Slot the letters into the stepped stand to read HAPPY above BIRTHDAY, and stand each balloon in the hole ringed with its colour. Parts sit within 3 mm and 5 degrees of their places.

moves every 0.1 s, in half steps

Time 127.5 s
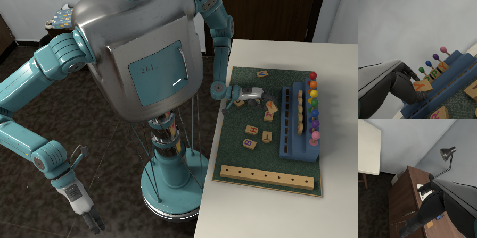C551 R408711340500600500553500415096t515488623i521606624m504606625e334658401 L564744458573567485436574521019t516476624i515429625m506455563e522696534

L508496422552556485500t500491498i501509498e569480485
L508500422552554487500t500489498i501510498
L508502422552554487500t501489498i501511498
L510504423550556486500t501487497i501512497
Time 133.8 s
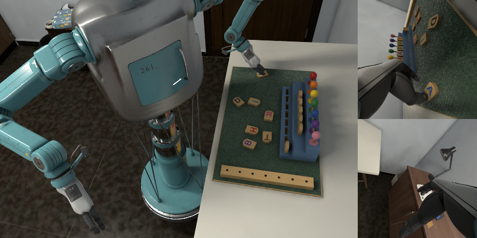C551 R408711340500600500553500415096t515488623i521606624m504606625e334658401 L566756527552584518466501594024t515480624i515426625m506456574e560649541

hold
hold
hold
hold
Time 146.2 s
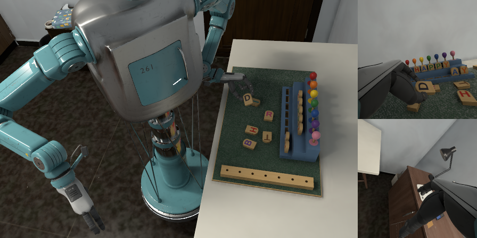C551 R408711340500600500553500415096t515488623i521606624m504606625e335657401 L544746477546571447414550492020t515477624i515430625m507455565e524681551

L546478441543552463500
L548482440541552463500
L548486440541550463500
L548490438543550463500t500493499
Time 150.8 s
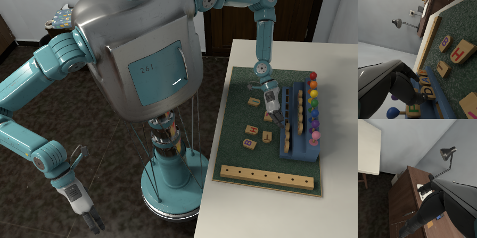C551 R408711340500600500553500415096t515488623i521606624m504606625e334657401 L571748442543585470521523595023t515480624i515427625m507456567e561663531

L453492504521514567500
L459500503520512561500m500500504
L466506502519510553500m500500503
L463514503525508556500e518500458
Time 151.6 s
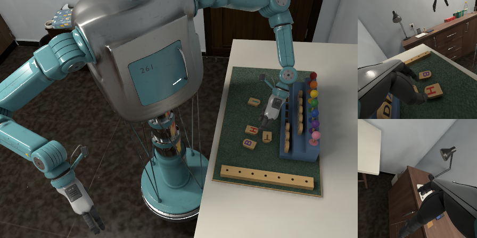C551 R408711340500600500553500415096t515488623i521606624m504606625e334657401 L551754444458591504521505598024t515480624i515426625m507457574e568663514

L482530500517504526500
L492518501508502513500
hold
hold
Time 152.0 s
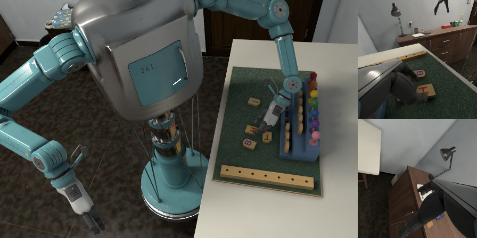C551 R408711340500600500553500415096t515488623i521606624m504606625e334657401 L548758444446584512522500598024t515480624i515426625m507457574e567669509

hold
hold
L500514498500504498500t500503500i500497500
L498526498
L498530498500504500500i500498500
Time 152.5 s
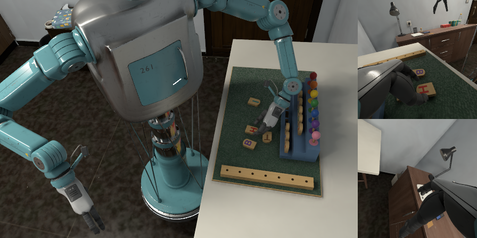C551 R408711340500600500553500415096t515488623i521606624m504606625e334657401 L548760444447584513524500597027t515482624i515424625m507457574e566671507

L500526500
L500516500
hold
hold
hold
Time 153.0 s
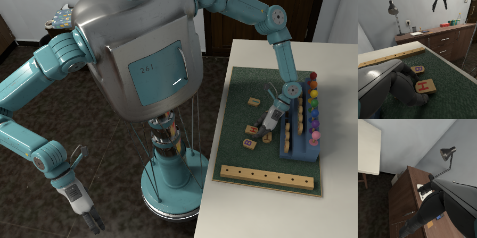C551 R408711340500600500553500415096t515488623i521606624m504606625e334657401 L548764444447584513524500597028t515483624i515424625m507457574e565674505

hold
Lt500495500i500505500
L500502500
Lt500495500i500505500
L500502500t500495500i500505500
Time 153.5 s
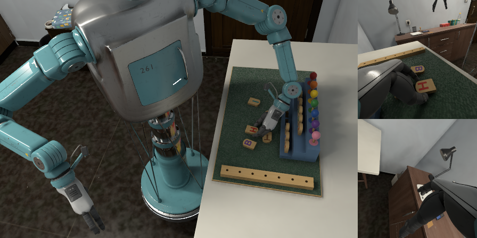C551 R408711340500600500553500415096t515488623i521606624m504606625e334657401 L548764444447584513524500597022t515480624i515429625m507457574e565674505

Li500505500
Lt500495500i500505500
Lt500497499
L500500500t500492498i501508498m500500498
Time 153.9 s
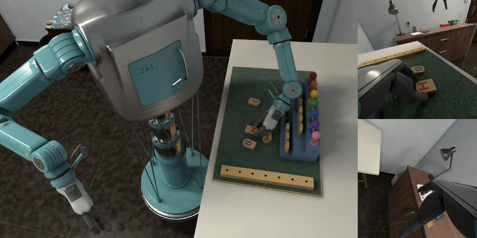C551 R408711340500600500553500415096t515488623i521606624m504606625e334657401 L548764444447584513524500597020t516479624i515430626m507457574e565674505

L500484500t501487497i502513496m500500497
L502462502499500496500t500489498i501511497m500500497
L507444505492500483500t500493499i501506499m500500497e525442538
Re502508502 L513436508486500470500t500495499i500504499m500500497
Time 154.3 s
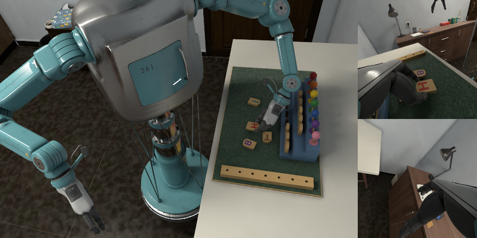C551 R408711340500600500553500415096t515488623i521606624m504606625e334657401 L549756444454588510525501597019t515478624i515431625m507456570e567667510

L522434513478498455500m500500497
L530440518471496446500m500500497
L534452519467494443500m500500497
L534466517467492443500
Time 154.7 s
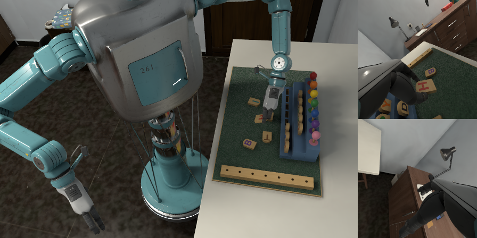C551 R408711340500600500553500415096t515488623i521606624m504606625e335658401 L557745447491599491524511597020t515478624i515431625m507456566e569652524

L536478515469488445500
L536486515473486448500
L535494513473486448500
L535500513475486446500
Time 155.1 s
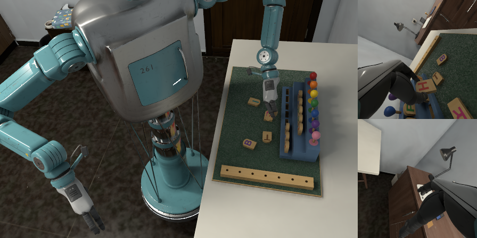C551 R408711340500600500553500415096t515488623i521606624m504606625e335658401 L566743450530591473521521595020t515478624i515431625m507456566e568647530

L535508513475484446500t500494499i501506499m500499499
L537514511475484442500t500495499i501505499
L539524509478484441500t500493499i501507499
L540532505480484441500t500492499i501508499m500500499
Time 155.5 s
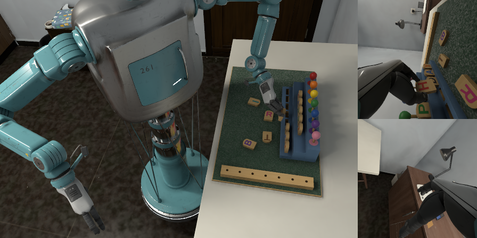C551 R408711340500600500553500415096t515488623i521606624m504606625e335658401 L575745451566566465521528594020t515478624i515431625m507455565e566656528

L532538502484488456500t501491498i502509498
L524536501491494475500t501489498i502511497m500500498
L514522500497496490500t501491499i501509498
L506508499499498496500t500495499i500505499
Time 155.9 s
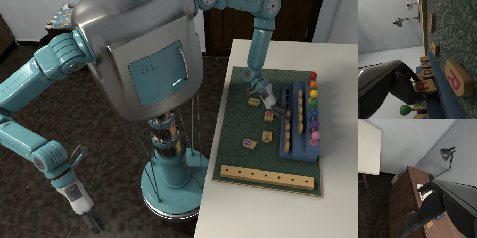C551 R408711340500600500553500415096t515488623i521606624m504606625e335658401 L580750452578552465522530593020t515478624i515431625m507455563e562668524

Li500504499m500500501
hold
Lt501494499m500500502
hold
hold
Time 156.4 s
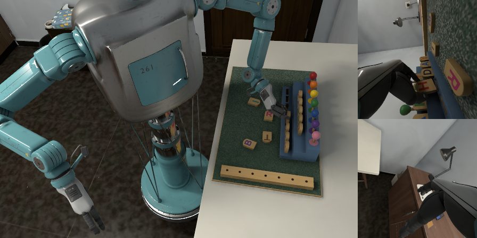C551 R408711340500600500553500415096t515488623i521606624m504606625e335658401 L580751452578552465522530593020t516478624i515431625m507455565e562669524

L500502500502500500500
L498506498
L498508498502500500500
L498508498
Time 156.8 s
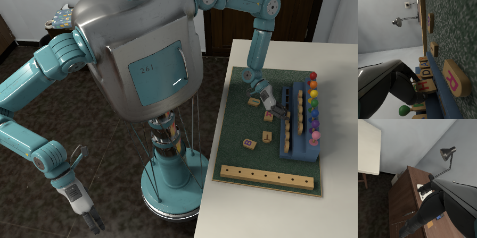C551 R408711340500600500553500415096t515488623i521606624m504606625e335658401 L580752451578552465522529593020t516478624i515431625m507455565e562669524

L500506500502500500500
L502504502504500501500
L502504500506500499500
L501506496510500497500
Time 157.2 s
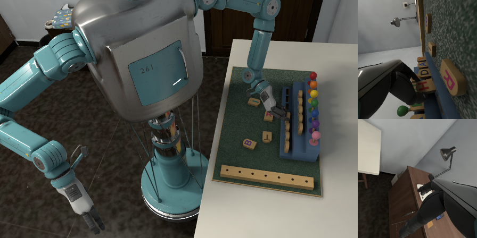C551 R408711340500600500553500415096t515488623i521606624m504606625e335658401 L580753452578553467522527594020t516478624i515431625m507455565e562669523

L497510494512500498500
L497510496508500497500
L498508498
L500506498
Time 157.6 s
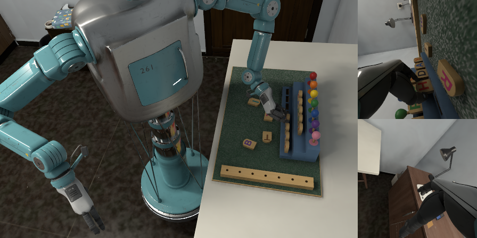C551 R408711340500600500553500415096t515488623i521606624m504606625e335658401 L579754451579553470522521595020t516478624i515431625m507455565e562670523

Lt500493499i501507499
Lt500495499i501505499
hold
hold
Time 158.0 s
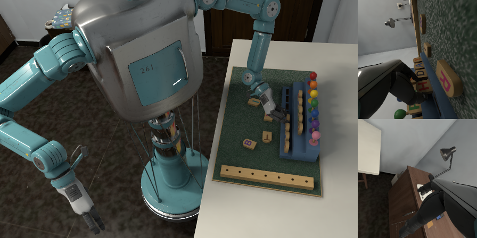C551 R408711340500600500553500415096t515488623i521606624m504606625e335658401 L579755450579553470522521595020t515479624i515431625m507455565e562670522

L500500502
L499500504t500498500i500502500
L501500504t500501500i500499500
L499496504i500499500
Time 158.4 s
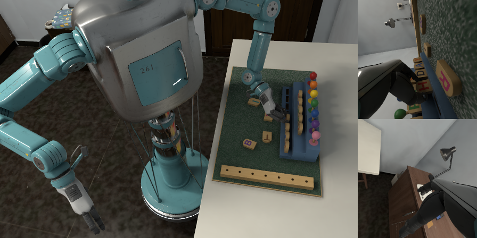C551 R408711340500600500553500415096t515488623i521606624m504606625e335658401 L579755451579553470522521595021t515479624i515430625m507455565e562670523

L493482505t500502500i500498500
L483462504500496502500
L476434499499484504500t500501500i500498500m500500502
L473414492499468508500i500498500m500501505
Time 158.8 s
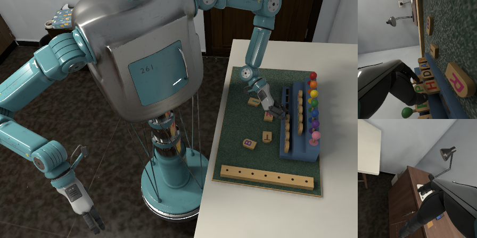C551 R408711340500600500553500415096t515488623i521606624m504606625e335658401 L577750452579554472520521596023t515481624i515429625m507455565e563666525

L470414484496452514500i500498500m500500506e509488493
L467424475496440518500m499500506
L468444468495432520500m499500504
L470462464497430522500
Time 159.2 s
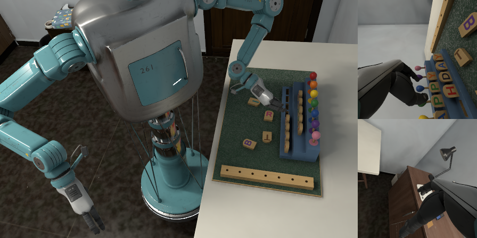C551 R408711340500600500553500415096t515488623i521606624m504606625e335658401 L571733449578562499483524596024t515481624i515426625m506456572e564668521

L473478460497428522500m500500502e464590423
L475492458495430522500e443600424
L479504463496436518500e428596432
L484514470498442516500e423582440
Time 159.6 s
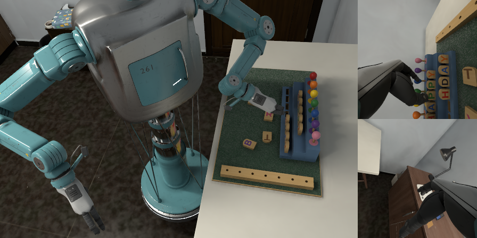C551 R408711340500600500553500415096t515488623i521606624m504606625e335658401 L564730441557575535432519570025t515481624i515426625m506456574e554687506

L487520474498446516500e421570441
L489528472496448516500e411566442
L490546468496442516500e394562430
L490564468496436518500e390546415
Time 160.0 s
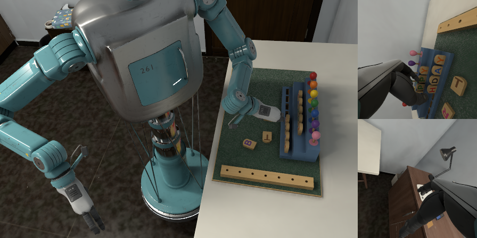C551 R408711340500600500553500415096t515488623i521606624m504606625e335658401 L561736436529581551408510537025t515481624i515426625m506456574e535701493

L489582472498440518500e398528414
L493590479496450514500e415512424
L496582487497470508500e446504449
L499562494
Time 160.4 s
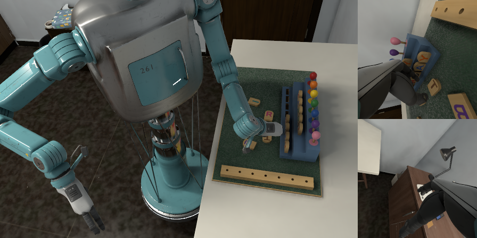C551 R408711340500600500553500415096t515488623i521606624m504606625e335658401 L558754432501583555400499502025t515481624i515426625m506456574e518705477

L502534498
hold
L502500498498500500500
hold
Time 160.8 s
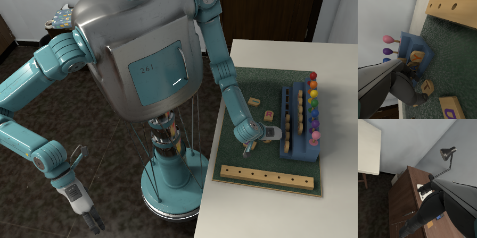C551 R408711340500600500553500415096t515488623i521606624m504606625e335658401 L558758432501584555400500501025t515481624i515426625m506456574e517705476

hold
hold
hold
L502500500
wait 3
L500512500t500502500i500498500
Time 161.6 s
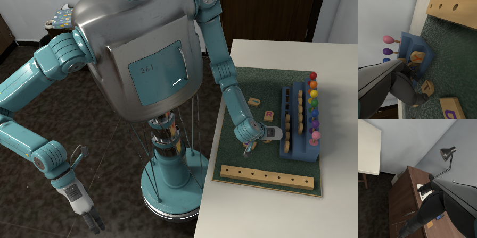C551 R408711340500600500553500415096t515488623i521606624m504606625e335658401 L558758431501584554400500501025t515481624i515426625m506456574e518705476

L500524500
L500530500i500498500
L500526500
L500516500
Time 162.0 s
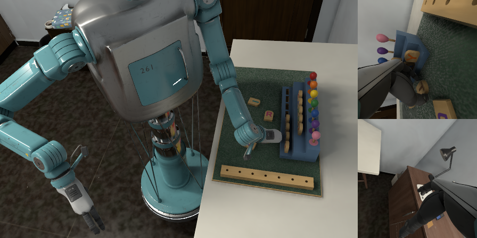C551 R408711340500600500553500415096t515488623i521606624m504606625e335658401 L558763431501584555400500501027t515482624i515424625m506456574e517705475

hold
hold
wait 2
Lt500495500i500505500
L500502500
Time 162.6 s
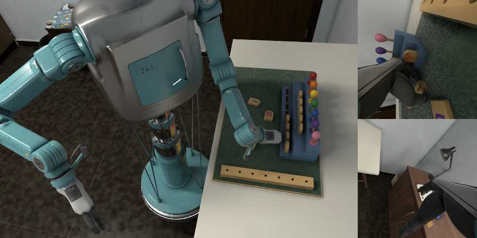C551 R408711340500600500553500415096t515488623i521606624m504606625e335658401 L558764431501584554400500501026t515482624i515425625m506456574e517705475

Lt500495500i500505500
Lt500496500i500505500
Li500505500
Lt500499500i500502500
Lt501494499i501506499m500500498
L500498500t501491498i501509498m500500497
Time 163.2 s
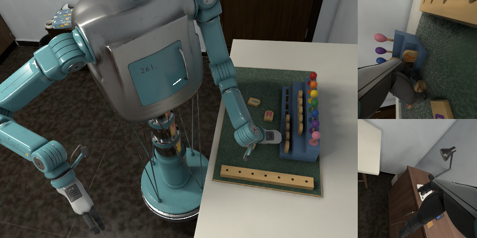C551 R408711340500600500553500415096t515488623i521606624m504606625e335658401 L558764431501584554400500501020t515478624i515429626m506456574e517704475

L500482500500498498500t501495499i501505499m500500497
L502462502496496497500t500494499i500507499m500500497
L507446511481484489500m500500497
L511438524464470479500m500500497
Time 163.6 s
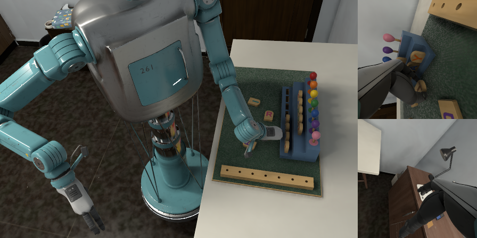C551 R408711340500600500553500415096t515488623i521606624m504606625e335658401 L559757432501587550400503497019t515477624i515430626m506456570e517705478

L514442534453460474500t500493499i501507498m500500497
L519450543447456471500t500492499i501508498m500500497e481514566
L520462547447454471500t500490498i501510498m500500497e477512566
L522470547447454471500t501489498i502510498m500500497e472508563
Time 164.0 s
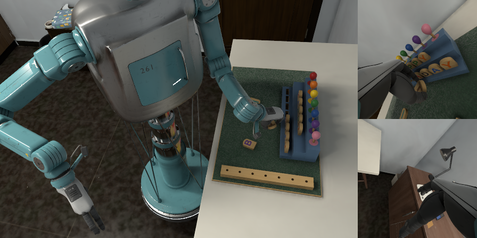C551 R408711340500600500553500415096t515488623i521606624m504606625e335658401 L563747439509598517408515464019t515477624i515430625m506456566e512708491

L524476550447454471500t501487497i502512497
L524482550447456471500t501486497i502513497m500499498
L524488550449456471500
L526492550448456469500
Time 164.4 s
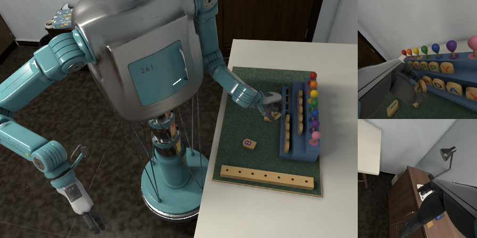C551 R408711340500600500553500415096t515488623i521606624m504606625e335658401 L568743448529595486428512431019t515477624i515431625m506455563e504709503

L526498548448454469500e473496549
L526504546447454471500e501492555
L529512544447456471500e521488555
L529518540447456471500e530486550
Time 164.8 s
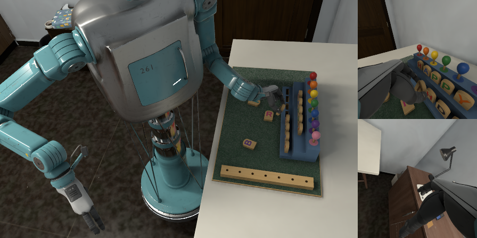C551 R408711340500600500553500415096t515488623i521606624m504606625e335658401 L575743457556576468455495411019t515477624i515431625m506455563e503707513

L528524534451458473500t501489498i501511498e526490534
L527528526457462476500t501493499i501507499m500500499e524494517
L524534515468474484500t501494499i501506499m500500501e516498504
L521534507481484491500e509502495
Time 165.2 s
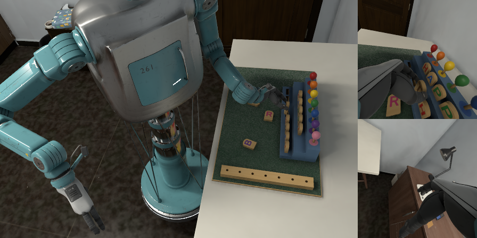C551 R408711340500600500553500415096t515488623i521606624m504606625e335658401 L581748462576554464476473407019t515477624i515430626m506455563e507706518

L512522504492492497500t500494499
L504506501498498498500
hold
hold
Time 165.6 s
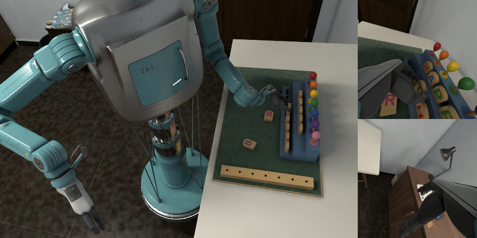C551 R408711340500600500553500415096t515488623i521606624m504606625e335658401 L583750463578552465478470407020t515477624i515430626m506455564e508706517

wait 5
L498502500
hold
hold
hold
L500502502
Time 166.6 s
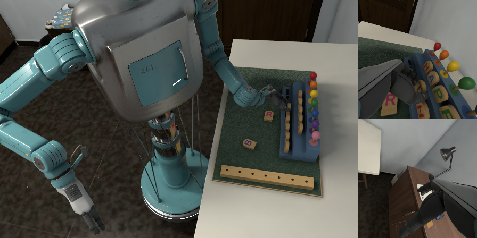C551 R408711340500600500553500415096t515488623i521606624m504606625e335658401 L582751463578552465478470407020t515477624i515430626m506455564e508706517

L498506502502498502500
L498508502504498503500
L498508500
L500508500502500500500
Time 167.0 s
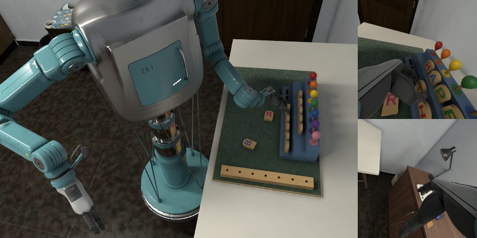C551 R408711340500600500553500415096t515488623i521606624m504606625e335658401 L582752463578553466479472406020t515477624i515430626m506455564e507707516

L500506502502500498500
L500504502504500499500
L498506498510500497500
L499508494514500498500
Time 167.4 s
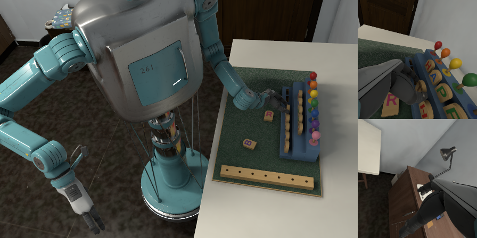C551 R408711340500600500553500415096t515488623i521606624m504606625e335658401 L582754463579554469479477405020t515477624i516430626m506455564e508707515

L499510496
L501510496504500499500
L500508498
hold
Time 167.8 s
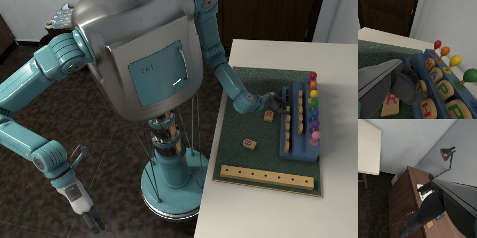C551 R408711340500600500553500415096t515488623i521606624m504606625e335658401 L582755462579554471478480404019t515477624i516430626m506455564e508707513

Lt501493499m500501501
Lt501491498i500508498
Lt501490498i500509498m500500499
Lt501489498i501510498
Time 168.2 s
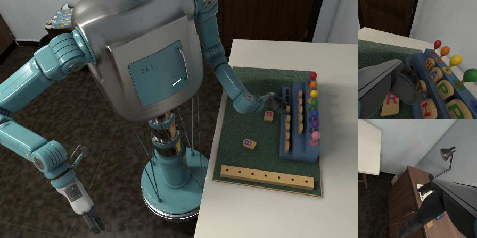C551 R408711340500600500553500415096t515488623i521606624m504606625e335658401 L582755462579554471478480404019t516477624i515431625m506455564e508707512

Lt501494499i501505499m500500499
L500500502t500501500i501500500m500500501
L501500504i500499500
Lt500502500i500498500m500500501
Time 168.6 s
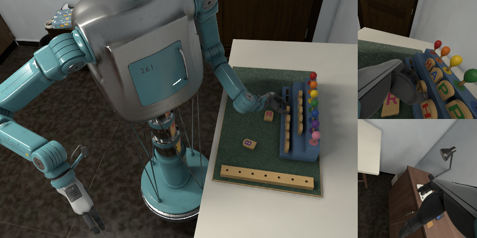C551 R408711340500600500553500415096t515488623i521606624m504606625e335658401 L582755463579554471478480404022t516479625i516429625m506455565e508707513

L497490504t500502500i500498500
L487474506i500497500
L481466508500514498500
L478468511503538494500m500501503
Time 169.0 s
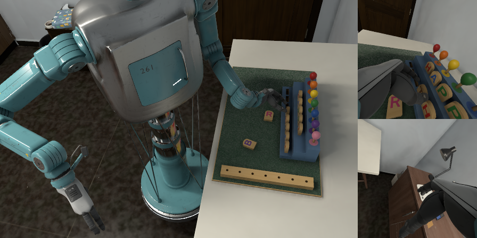C551 R408711340500600500553500415096t515488623i521606624m504606625e335658401 L579750464577554466472481406024t516480625i516427625m506456565e506706517

L478478515503558490500m500501506e518454611
L478488517504568488500t499500500m500500506e535438618
L480498514504570488500m500500506e547428607
L480506512503572490500i499500500
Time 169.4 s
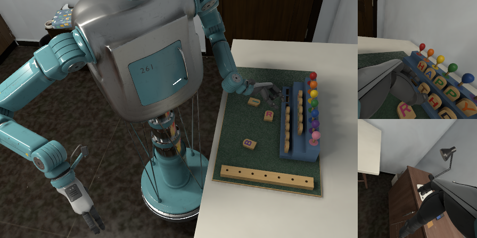C551 R408711340500600500553500415096t515488623i521606624m504606625e335658401 L574748465557550435431487429024t515481625i516426625m506456572e512695539

L482512512501572490500
L484516512501572490500m500500501
L487518510503570490500m500500501
L489522509503566490500
